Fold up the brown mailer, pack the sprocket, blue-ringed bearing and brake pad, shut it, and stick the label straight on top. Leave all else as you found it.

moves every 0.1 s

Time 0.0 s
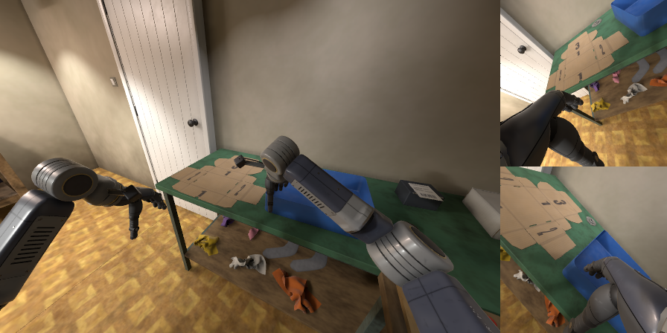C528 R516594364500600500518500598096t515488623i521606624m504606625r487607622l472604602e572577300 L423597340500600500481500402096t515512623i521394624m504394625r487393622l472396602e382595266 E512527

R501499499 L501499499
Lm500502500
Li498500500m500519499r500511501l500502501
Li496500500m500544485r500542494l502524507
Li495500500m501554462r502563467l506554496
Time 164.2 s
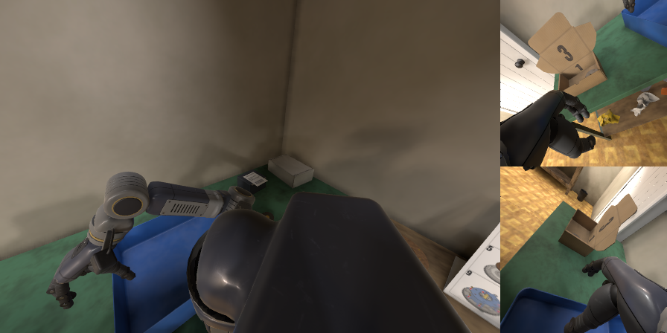C530 R417607292500600500410500457094t515493624i523601626m507602625r490541566l478539560e488597348 L400606187500600500572500430031t515477625i524431625m507430626r490460566l478461559e448603114 E420530

hold
hold
hold
hold
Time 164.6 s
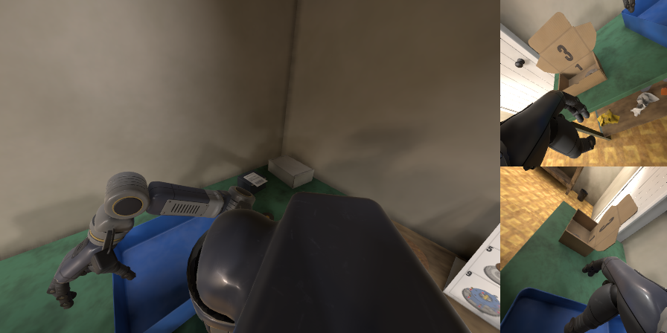C530 R418606293500600500410501457094t515493624i523601626m507602625r490540566l478539560e489597349 L400606187500600500572500430031t515477625i524431625m507430626r490460566l478461559e449603115 E420530

hold
R501500510500504500500t500504500i500497500m500496500
R499501522500509500500t500512500i500489500m500488500
R498503538500515500500t500512500i501489499m500487500
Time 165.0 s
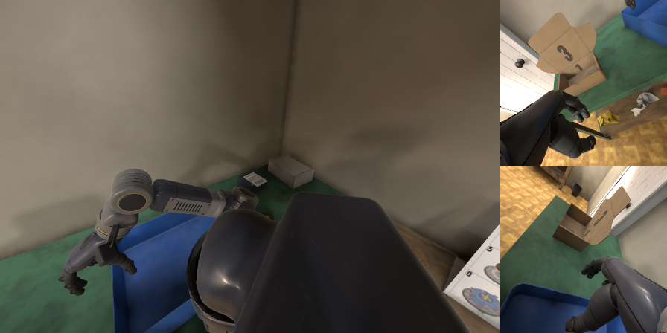C530 R417607299501600500406501465077t515501625i523593626m506593625r490540566l478539560e491598349 L401606187500600500572500430031t515477625i524431625m507430626r490460566l478461559e449603115 E420530

R497503552500521500500t500506500i501491499m500495500e526504499
R497502561500524501500t500504500i500496500m500496500e524501498
R496500564500525501500t500508500i500497501m500495500l501500499e520499499
R497499565500525500500t500502500i500499500m500497500e515497500
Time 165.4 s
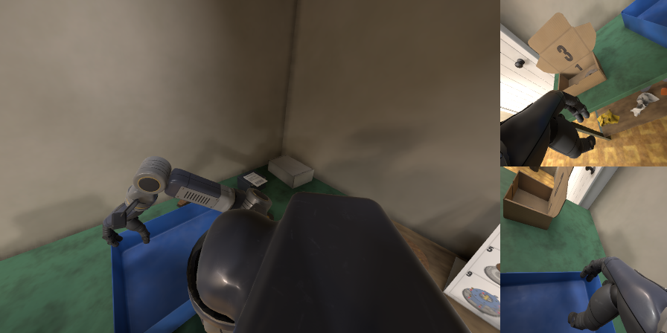C530 R414608326500600499400500501062t515509625i524586626m506586625r490540566l479539560e501599348 L400606187500600500572500430031t515477625i524431625m507430626r490460566l478461559e449603115 E420530

R498499565501523500500t500506500i500496500m500497500e511495501
R499500565501521500500t500498500i500501500m500501500e508495501
R501499565501519500500i500501500e505494502
R501499565501518501500e502493502
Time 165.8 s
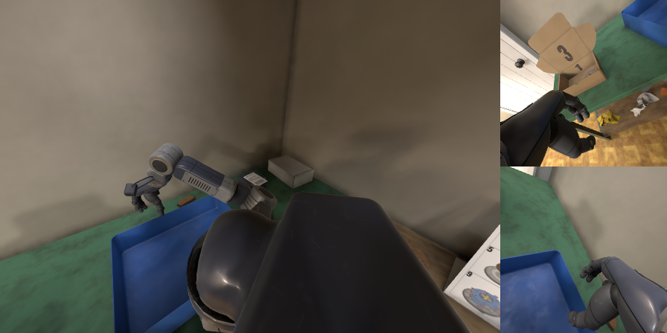C530 R414608355500600500405500532063t515508625i524586626m506587625r490540566l479539559e505597349 L400606187500600500572500430031t515477625i524431625m507430626r490460566l478461559e449603115 E420530

R501501565501518501500e499492503
R502507563501516500500e497495502
R503514560501513500500e495499501
R503523557501511500500e494503500
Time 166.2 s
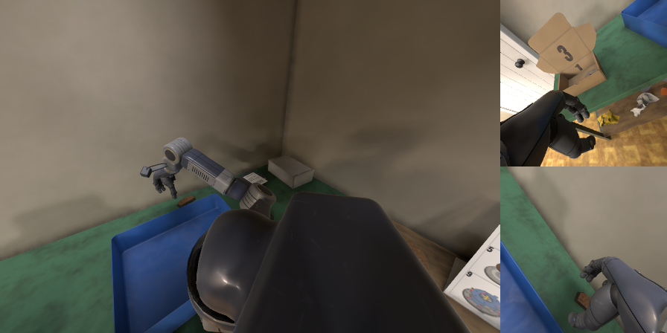C530 R414613383500600500415500553064t515508625i524586625m506587625r490540566l479539559e504595350 L400606187500600500572500430031t515477625i524431625m507430626r490460566l478461559e449603115 E420530

R504531555501510500500e493506499
R504533552501508501500e491506499
R504531547501507501500e488504500
R503523535501505500500e488502500
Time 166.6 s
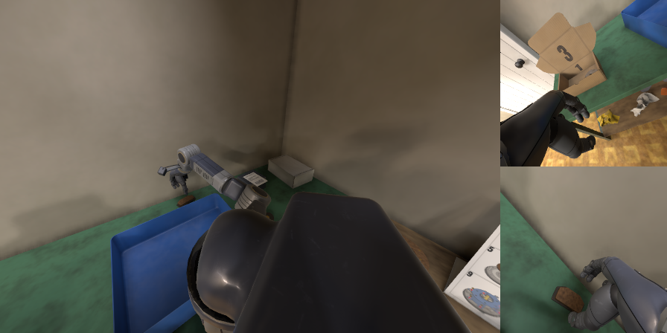C530 R416626405500600499422501563064t515508625i524586625m506587625r490540566l479539559e501596349 L400606187500600500572500430031t515477625i524431625m507430626r490460566l478461559e448603115 E420530

R501514521501503500500e491500500
R500506509
R500501502
hold
hold
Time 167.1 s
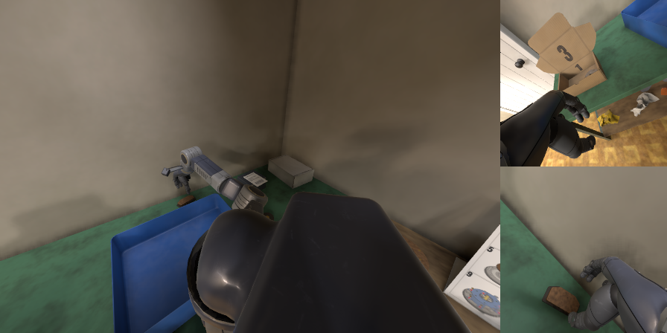C530 R416629409500600500423500564064t515508625i524586625m506587625r490540566l479539559e498596350 L401606187500600500572500430031t515477625i524431625m507430626r490460566l478461559e449603115 E420530

hold
hold
R500499497
hold
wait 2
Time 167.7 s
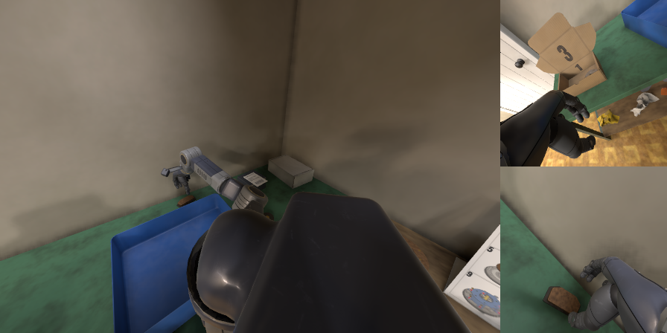C530 R416629409500600500423500564064t515508625i524586625m506587625r490540566l479539559e498597349 L401606187500600500572500430031t515477625i524431625m507430626r490460566l478461559e449603115 E420530

R500505499
R500513498
R501523497
R501529497
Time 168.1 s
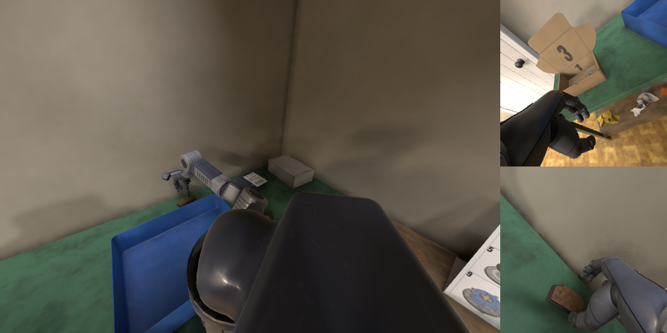C530 R416635408500600500423500564064t515508625i524586625m506587625r490540566l479539559e498600348 L401606187500600500572500430031t515477625i524431625m507430626r490460566l478461559e449603115 E420530

R501528498
R501522498
R501514499
R501507499
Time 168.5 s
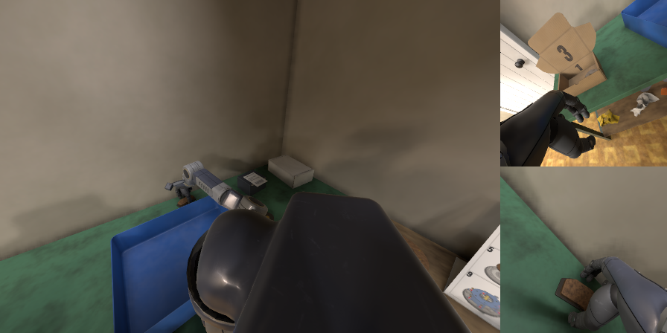C530 R416645408500600500423500564064t515508625i524586625m506587625r490540566l479539559e498605346 L401606187500600500572500430031t515477625i524431625m507430626r490460566l478461559e449603115 E420530

R501502499
R501500499
hold
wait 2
Rt500504500i500496500m500496501 L501492499
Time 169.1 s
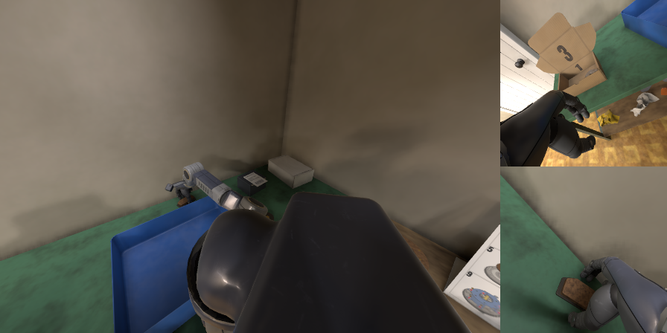C530 R416646408500600500423500564064t515508625i524586625m506587625r490540566l479539559e498605346 L400606187500600500572500430031t515477625i524431625m507430626r490460566l478461559e449603115 E420530

Rt500511500i500488500m500488500 L501483499
Rt500511500i500488500 L502471498
Rt500511500i500488500m500488500 L502464498
Rt500510500i500491500m500488500 L502468498
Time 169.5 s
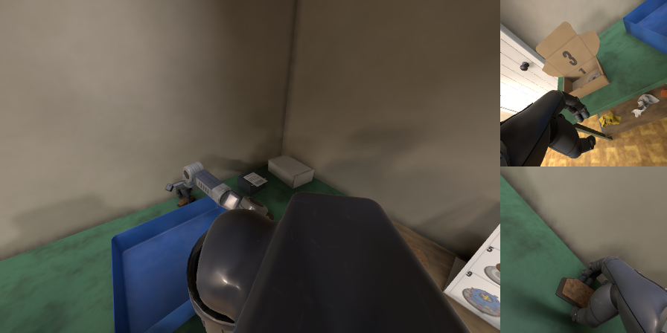C530 R416646408500600500423500564042t515518625i524574626m506575625r490540566l479539559e498605346 L401595186500600500572500430031t515477625i524431625m507430626r490460566l478461559e443594114 E420530

Rt500510500i500501500m500488500 L502478499
Rt501506499i499497499m500498499 L501489499
Ri499496499r500500499l500500499
Rt501506498r500500498l500500498
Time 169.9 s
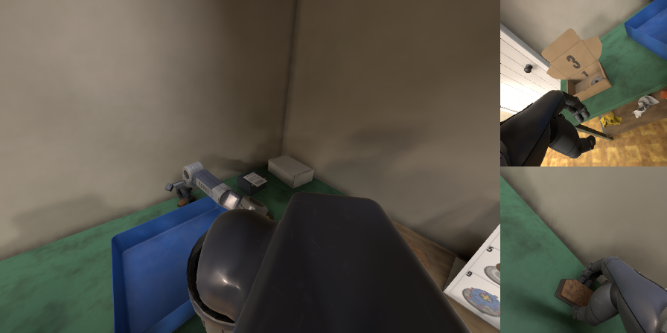C530 R416646408500600500423500564037t515519625i524571625m507572625r490540565l479539559e498605346 L401589186500600500572500430031t515477625i524431625m507430626r490460566l478461559e441590114 E420530

Ri500498500r500500498
R500498500
R501494499
R501484498t501507499i500495499m500496499r500500499e502491505
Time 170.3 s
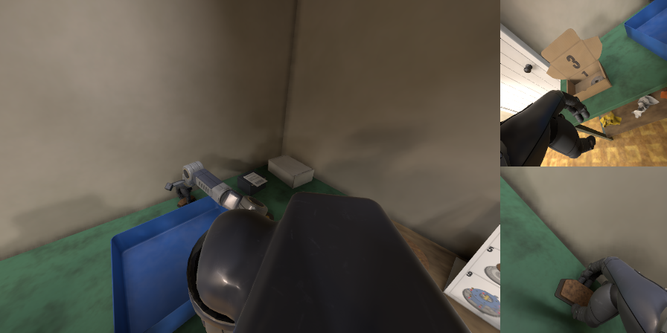C530 R416644407500600500423500564036t515521624i524571626m507572625r490540564l479539558e498605346 L401589186500600500572500430031t515477625i524431625m507430626r490460566l478461559e441590114 E420530

R501473496500499501500t500507499i500494499m500495499l500501499
R501462487500496500500t500506499
R501457475500493500500t500505499i499496499m500496499r500501499
R501456463500490500500t500498501i500499501m500499501r500500503l500499503e512490503
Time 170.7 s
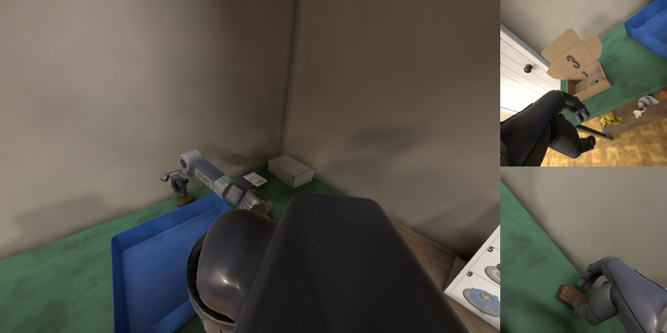C530 R416628400500600500419500558022t515529623i523565624m507566624r490541563l478540557e501600348 L401589186500600500572500430031t515477625i524431625m507430626r490460566l478461559e441590114 E420530

R501460454500487500500t500500502i500498501m500497501e513491502
R501476467500491500500i501498501m500497501
R501492487t500504500i500497500m500496500
R500500498499499500500t500505499m500498499
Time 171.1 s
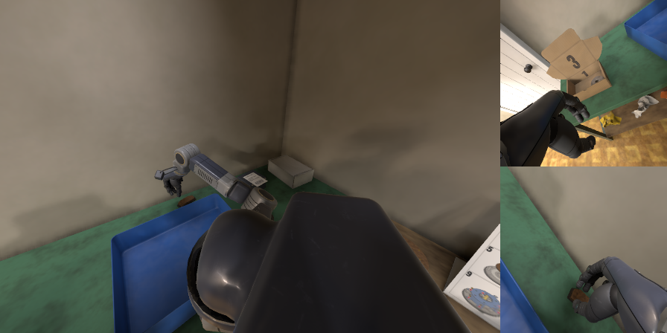C530 R416620390500600500413499550018t515529624i524562625m507562625r490540566l478539560e505598348 L401589186500600500572500430031t515477625i524431625m507430626r490460566l478461559e441590114 E420530

R500500500t501517495i499491497m499493497r500500498l501501498
Rt500502500i500499500m500500501r500500501l501500500
Rt500504499i500497499m500498500r500500499l500500499
R501502504500501500500t500497501i500503501m500503501r499500500
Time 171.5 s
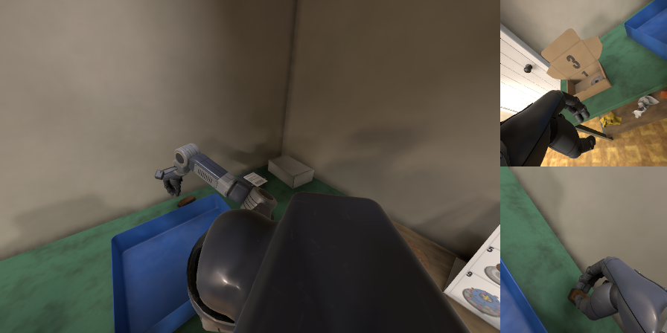C530 R416620390500600500413500549007t516537623i523558624m506560624r490540565l479539559e505598348 L401589186500600500572500430031t515477625i524431625m507430626r490460566l478461559e441590114 E420530

R501506512500504500500t500487502i500513502m500512501r499500500l500500501
R500512525500507500500t499474502i500523501m500522501r500500501
R500517537500510500500t499474501i500523500m500523500
R501517537500510500500i500515499
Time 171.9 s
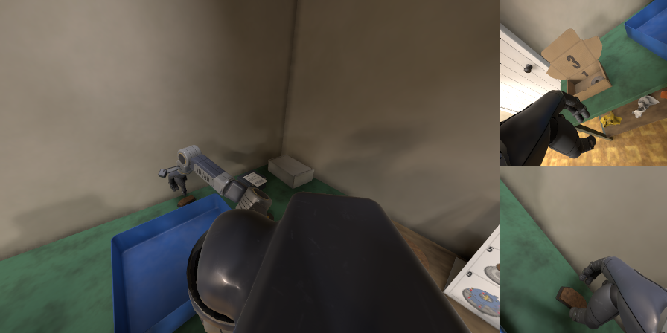C530 R416626402500600499419501559056t515512625i523582626m506583625r490540566l479539560e501598349 L401589186500600500572500430031t515477625i524431625m507430626r490460566l478461559e441590114 E420530

R501512527501507500500
R501506515501504500500
R501501505i500501500
hold
hold
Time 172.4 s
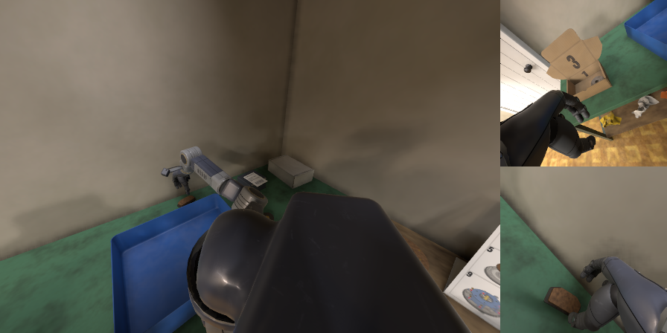C530 R416629408500600500422500563064t515507624i524586625m506587625r490540566l479539560e498597349 L401589186500600500572500430031t515477625i524431625m507430626r490460566l478461559e441590114 E420530

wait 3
R501499500
hold
R501499499
hold
hold
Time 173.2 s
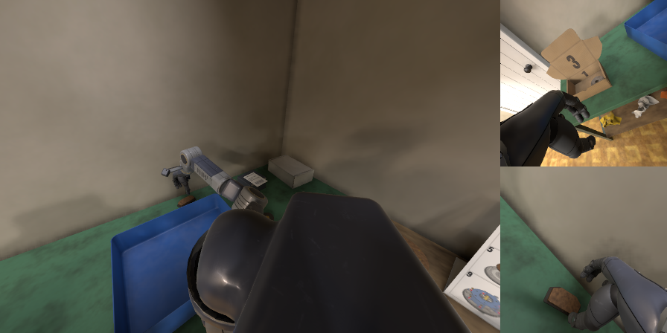C530 R416629408500600500422500563064t515507624i524586625m506587625r490540566l479539560e498598349 L401589186500600500572500430031t515477625i524431625m507430626r490460566l478461559e441590114 E420530

R501505499e502501499
R501513498e503504498
R502523498
R502530498
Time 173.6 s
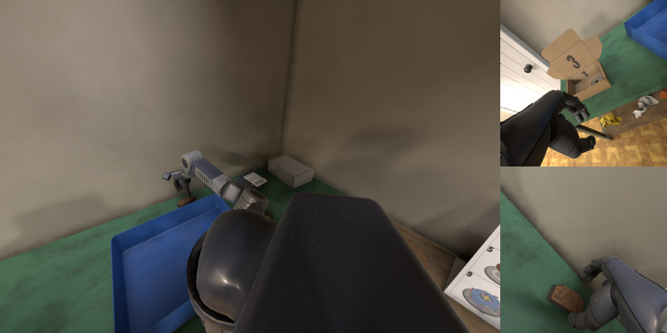C530 R416635408500600500422500563064t515507624i524586625m506587625r490540566l479539560e499600348 L401589186500600500572500430031t515477625i524431625m507430626r490460566l478461559e441590114 E420530

R502529498
R501523499
R500514499
R501507499
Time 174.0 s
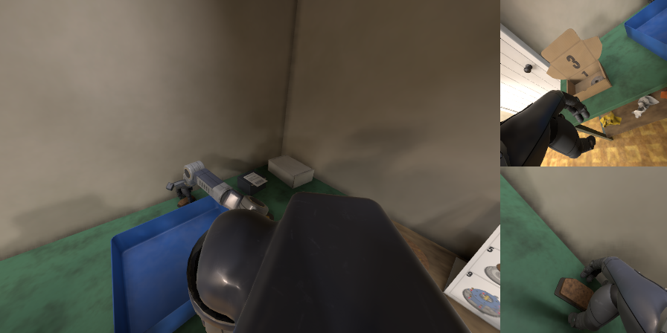C530 R416645408500600500422500563064t515507624i524586625m506587625r490540566l479539560e499605346 L401589186500600500572500430031t515477625i524431625m507430626r490460566l478461559e441590114 E420530

R501502499
hold
hold
Rt500508500i500491500m500492500
Rt500512500i500488500m500488500
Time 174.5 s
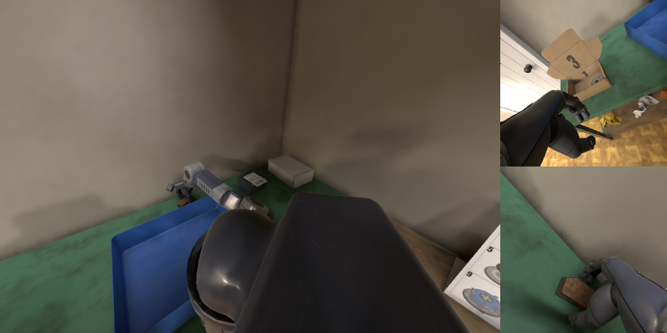C530 R416646408500600500422500563056t515511624i524581625m506583625r490540566l479539560e499605346 L401589186500600500572500430031t515477625i524431625m507430626r490460566l478461559e441590114 E420530

Rt500512500i500488500m500488500
Rt500510500i500488500m500488500
Rt500510500i500501500m500488500
Rt501504499i500498499m500499499
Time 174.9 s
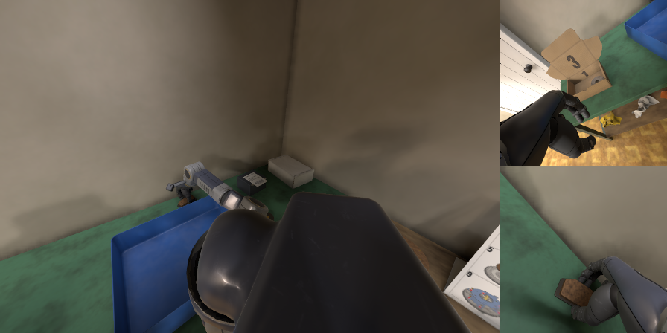C530 R416646408500600500422500563038t514519625i524574626m506572626r490540566l479539560e499605346 L401589186500600500572500430031t515477625i524431625m507430626r490460566l478461559e441590114 E420530

Rt501506498i499497499r500500499l500500498
Rt501509498i500493499m500496498r500500498
Rt501508499
Ri500495500r500500498l501501499
Rt501508499
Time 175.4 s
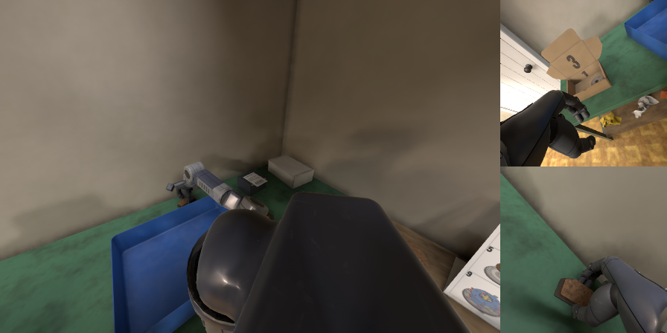C530 R416646408500600500422500563035t515521624i524571625m506571624r490540563l479540558e499605346 L401589186500600500572500430031t515477625i524431625m507430626r490460566l478461559e441590114 E420530

Rt501510499l500500499
Rt501511498i499495499m500496500r500501499l500500499
R501500499t501512498i499494499m500495500l500500499
R501498499t501513497i499493499m500494499r500501499l500500499
R501493499t501515497i499492498m500493498r500500499
R501485499
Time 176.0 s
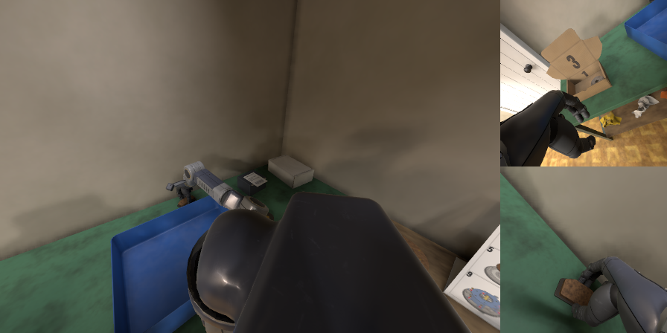C530 R417645407500600500422500563034t515522624i524571626m507571625r490541562l478540556e499605346 L401589186500600500572500430031t515477625i524431625m507430626r490460566l478461559e441590114 E420530

R500473495t501517497i499491498m499491498r500500499l501501499e503488505
R499463487500498500500t502518496i499491498m499491497r500500499e506485506
R499457474500496500500
R498455460500494500500t502520495i499489498m500490497r500500499l500500499
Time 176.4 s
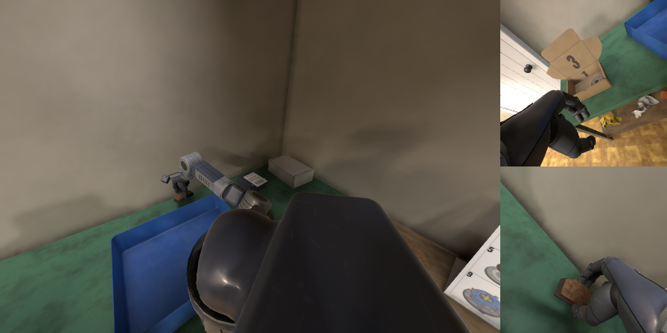C530 R416631402500600500421500561034t515522624i524570625m506571625r490541561l479541555e502600348 L401589186500600500572500430031t515477625i524431625m507430626r490460566l478461559e441590114 E420530

R496455451500493500500t502521495
R496455447500492500500t502523494m499489496r500501498l500500499e506488504
R497460443500491500500i499488497e505488504
R498469440499489500500t502525493m499488496l500500499e503493502
